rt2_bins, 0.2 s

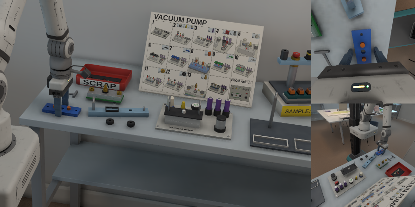R 462 -112 14, 1 -1 -100, -100 9 -1, 64. Base. Camera -1063 -479 863, 89 3 -46, 7 -99 7

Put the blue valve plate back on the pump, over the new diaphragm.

0 128 128 128 128 128 128 159 128 128 128
